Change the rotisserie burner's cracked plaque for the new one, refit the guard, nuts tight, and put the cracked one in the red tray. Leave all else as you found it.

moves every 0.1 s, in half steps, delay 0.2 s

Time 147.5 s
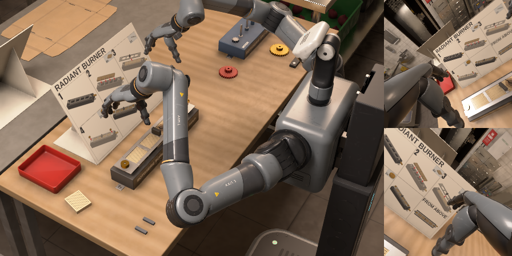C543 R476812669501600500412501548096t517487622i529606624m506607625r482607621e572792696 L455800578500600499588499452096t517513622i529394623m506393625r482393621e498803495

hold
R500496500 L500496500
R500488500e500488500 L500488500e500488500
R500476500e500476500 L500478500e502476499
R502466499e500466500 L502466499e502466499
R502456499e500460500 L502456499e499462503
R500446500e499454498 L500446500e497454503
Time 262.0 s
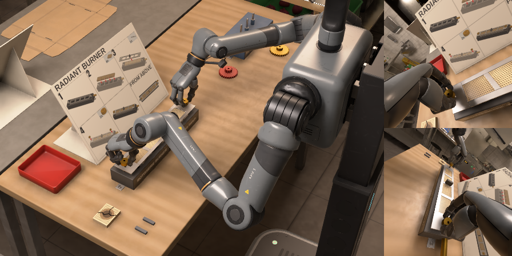C543 R495845647499600500425500434017t517529623i525561624m506564624r486543556e597800691 L449843574500600500592500461018t516473624i525439625m506440624r487458556e536821508

L504502505
L502502505
L498504505
hold
L497502503
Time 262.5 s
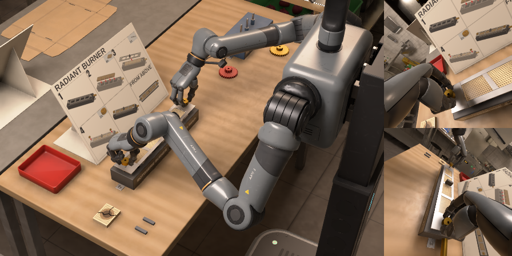C543 R495845647499600500425500434017t517529623i525561624m506564624r486543556e597800691 L449843574500600500592500461018t516473624i525439625m506440624r487458556e536822508

L496502502
L496500500
L498500496
L501500497
L501502497
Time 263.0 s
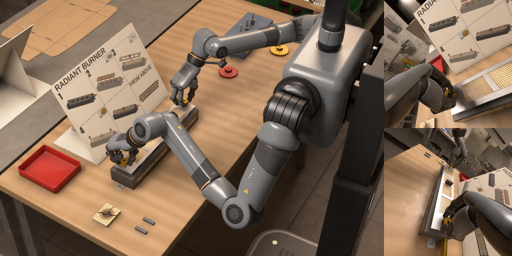C543 R495845647499600500425500434017t517529623i525561624m506564624r486543556e597800691 L449843575500600500592500461018t516474624i525439625m506440624r487458556e535822508

hold
hold
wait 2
L500504500
L500508500
L501510497
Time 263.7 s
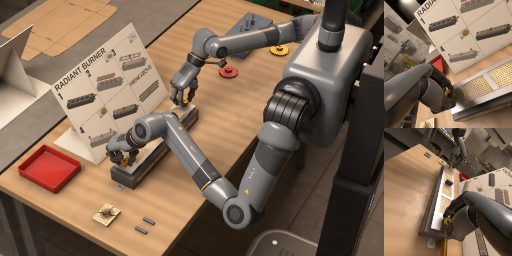C543 R495845647499600500425500434017t517529623i525561624m506564624r486543556e597800691 L449843574500600500592500461018t516473624i525439625m506440624r487458556e536822508

L499510498
L499510498
L501510497
hold
L499500498
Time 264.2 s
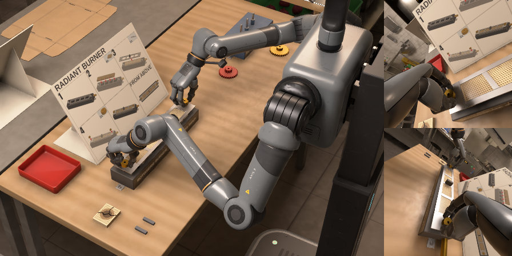C543 R495845647499600500425500434017t517529623i525561624m506564624r486543556e597800691 L449845574500600501592501461018t517473624i525439626m506440624r487458556e536822508

hold
hold
R500500500
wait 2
R499500498500516500500t502517495i500493498m500489496 L499502498500516500500t503480494i499513495m500507497r500499500
R497500499500536500500t502519494 L500502500500536500500t503479494i499514495
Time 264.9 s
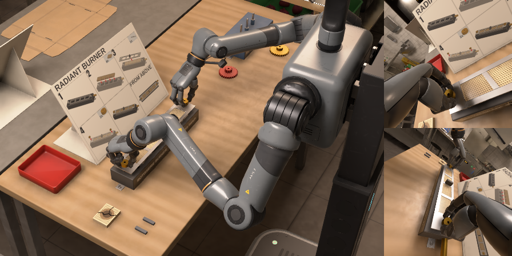C543 R495845647499600500425500434017t517529623i525561624m506564624r486543556e597800691 L449845574500600501592500461018t517473624i525439626m506440624r487458556e536822508

R497500497500560500500i499492498 L500502500500560500500
R497502497500580500500 L500502500500580500500
R497502497500588500500 L500502500500590500500
R497502497501592502500 L500502500500592500500e446454478
R497502497501592502500 L500502500500592500500
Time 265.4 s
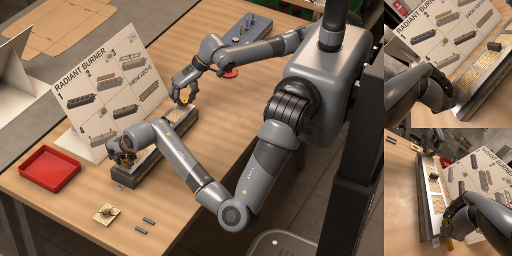C543 R495845646500600500402500479016t517529623i525561624m506564625r486543556e600807686 L449845574500600500562500422017t517473624i525439625m506440624r486457556e531816501

R497502499500590500500 L502502499500590500500
R497502499499590498500 L502502499500590500500
R497502499502590499500 L500502500500592500500
R496502500502590499500 L500502500500592500500
R496502502501590497500 L500502500500592500500
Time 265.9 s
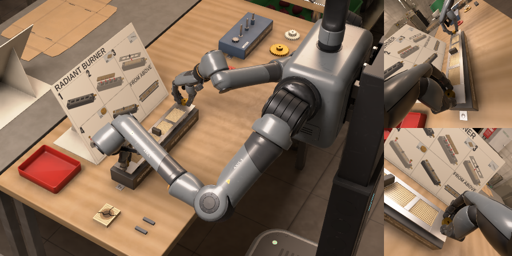C543 R494845646499600500425499566016t517530623i525561624m506564625r486543556e593821664 L449845574500600500475500403017t518473624i525439625m506440624r486457556e512803502

R496502502499590498500 L500502500499592498500t501478493
R496502502499584498500 L501502502499586498500
R498502501501554497500 L501502502500554500500
R498502501
L501502502498504501500
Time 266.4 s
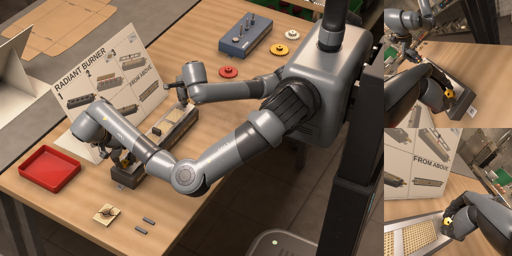C543 R493845647500600500486500599016t517530623i525561624m506564625r486543556e581822648 L450845574500600500418501443017t517473624i525439625m506440624r486457556e501796515

hold
hold
R500502500500490500500t501510498i500496499m500494498 L501502502500490500500t500489498i499507498m500503499
R501502502500476500500t500501500i500500501m500499500 L501502502500476500500t500499500i500501500m500501500
R501502502500448500500t500499500i500501500m500501500 L500502500500448500500t500501500i500499500m500499500e525512458
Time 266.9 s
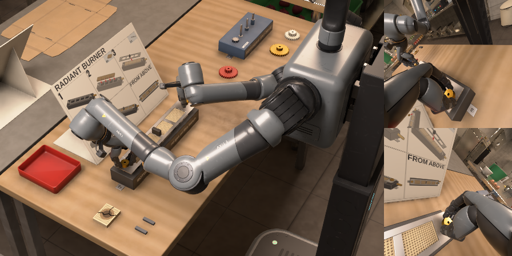C543 R493845647501600501489499599016t517529623i525561624m506564625r486543556e579822645 L450845574500600499416500446017t517473624i525439625m506440624r486457556e499796517

R503502501500422500500t500499500i500502500m500502500 L500502500502422499500t501501500i500498500m500498500
R504502500500410500500t499499499i500502499m500503499 L500500500502408499500t501501500i500498500m500498500
R504500500500406500500t499499500i500503500m500503500 L500498500500406500500t501502500i500497500m500498500
R504498500498404501500t499496499i501507500m500504500r500499504e557480578 L500498500500406500500t500504499i501492499m500493499r500501504
R502498499498406501500r500499505 L498498501503406501500t500502499i501493499m500492499r500502506
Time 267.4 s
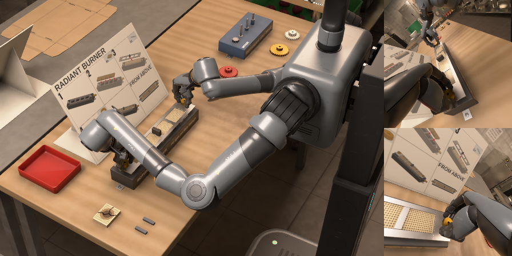C543 R493845647500600501433499575023t517525624i525563624m506566624r486543556e589823657 L450846574501600499463500407023t517476624i525436626m506436625r486457556e508800505

R500498500498406501500t500498500r500499505 L498498501503406501500t500499500m500494500r500503507
R500498500500406500500m500501500r500499505 L498498501503406501500t500498500i500499500m500498501r500501506e562534481
R500496500498406501500r500499505 L499498503501406502500
R501496502498406501500t500501500r500499504 L499498503501406502500m500501500r500500503
R501498502498406501500 L499498503500406500500
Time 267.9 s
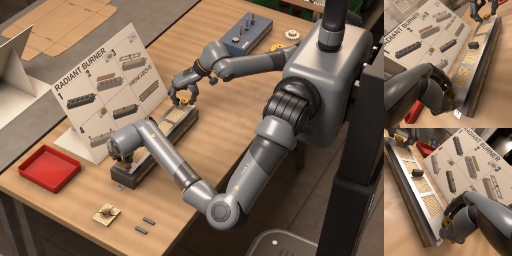C543 R494845646500600501400500496031t517523624i526570625m506570625r487541563e600815677 L449845574501600500547500412031t517477624i526429625m506429625r487460565e524807494

R501498502498406501500r500500501 L499500503500406500500
R501496502498406501500 L498500501501406502500
R501496502497406499500 L498500501501406502500
R500498500499406498500 L498498501500406500500
R498496501500406500500 L498498501498404501500
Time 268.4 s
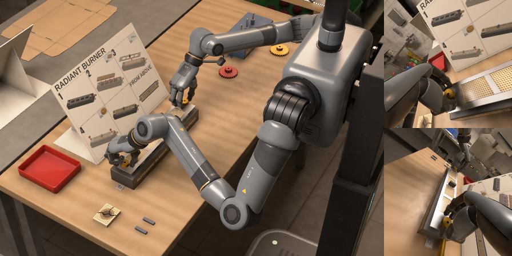C543 R495845647500600501445500416030t517523623i526570625m506570625r487540566e591798691 L449845574500600501599500487030t517477623i526430625m506430624r487460567e534821509

R498496501497406499500 L500500500498404501500
R500498500499406498500 L500498500498406501500
R502498499499406498500 L500498500499408498500
R500496500499412498500 L500498500499414498500
R499496498500444500500 L503498501497444499500e480490553
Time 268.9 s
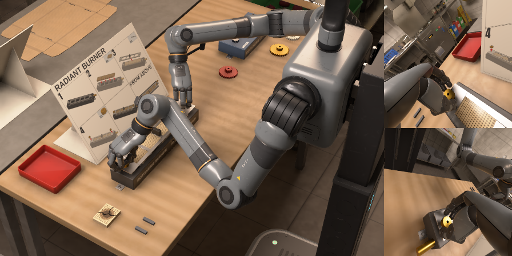C543 R495845647499600500521500402030t517523623i526570625m506570625r487540566e575792687 L449845574500600501579500562030t517477623i526430625m506430624r487460567e532826529

L503498501498478501500
R502498499502496499500 L502498499
hold
hold
Rt500503500i500497500m500497500 Lt500498500i500503500m500502500
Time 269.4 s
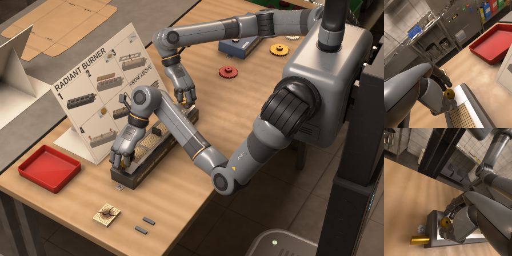C543 R495844647500600499552500414030t517523623i526570625m506570625r487540566e565788681 L449845574499600500554500584030t517477623i526430625m506430624r487460567e529824541

Rt500505500i500495500m500495500 Lt500495500i500505500m500505500
Rm500495500
Rt500499500i500495500m500495500 Lt500496500i500505500m500505500
Rt500499500i500495500m500495500 Lt500501500i500505500m500505500
Ri500495500m500495500 Li500505500m500505500
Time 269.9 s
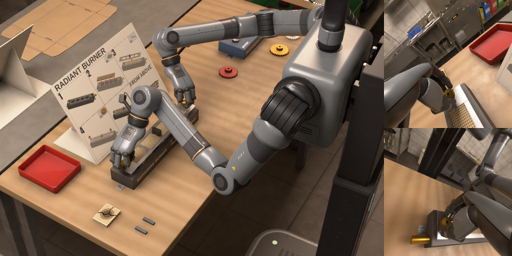C543 R495844648500600500552500414022t517526624i525565625m506565625r487540566e564788681 L449845574500600500554500584022t517473624i525435625m506435624r487460567e529824541

Ri500500499m500495500 Lt500498500i500501500m500501500
Rt500504499i500498499m500499499 Lt500490498i500503499m500502499r500500499
Rt501512497i500494498m500496498r500500498 Lt501482495i500506498m500505497r500500497
Rt501516496i499492498m500495497r500500497 Lt502479494i499509497m500508496
R500500500500506500500m500494497 L500500500500506500500t501484495i499507497r500500497
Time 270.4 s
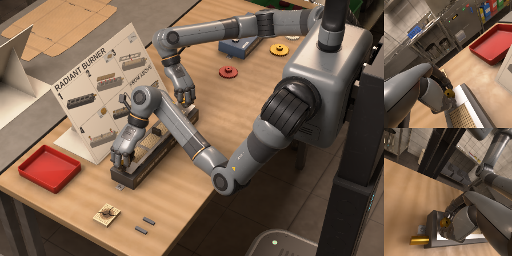C543 R495844647500600500552500414020t517525624i525563624m506561625r487540566e564788681 L449845574500600500554500584019t517473624i525437625m506436625r487460566e529824541

R500500500500540500500t502513497i499492498r500500497 L499500498500540500500t501487497i499507498m500507498r500500497
R500500500500576500500r500500497 L500500500500576500500r500500497
R500500500501592502500t502514497i499491498m500493498 L500498500501592502500t501485496m500507498r500500497
R499500498501596502500t503516496i499490497m500492497r500500497 L500500500501596502500t501482495i499507498m500508497r500500497e519496401
R499500498498596501500t503518495 L500500500500596500500t502481494i499508497m500509496
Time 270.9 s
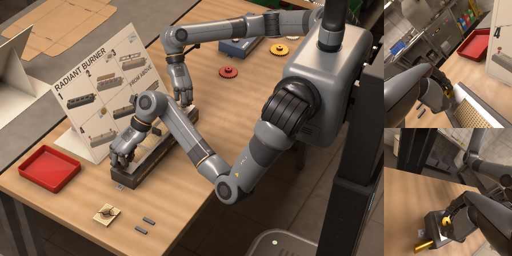C543 R495845647500600500517500401018t516527623i525562625m506561624r487541562e571791685 L449845574500600500581500558018t517472623i525438625m506437625r487460561e531825533

R499502498498596501500t503519494i499489496m500491496r500501497 L500500500500596500500t502480494i499509497r500499498
R499502498498596501500 L500500500501596502500r500499498e502470411
R499500498499596503500r500501498 L500498500501596502500
R499500498501596502500 L499498498503596501500
R499500498501596502500e539554465 L499500498503596501500r500499499
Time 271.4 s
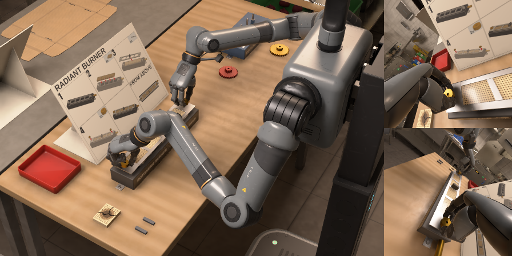C543 R494845647500600500433500425017t516527623i525562625m506560624r487541558e592798691 L449845575500600499596500473017t517472623i525439624m506437624r487459558e534821509

R499500498499596503500r500501499 L499500498501596502500
R498500496498596501500 L499500498500596500500e450446472
R498502496500596500500 L499500498502596499500
R499502498502596499500 L499500498502596499500
R499500498502596499500 L500500500500596500500
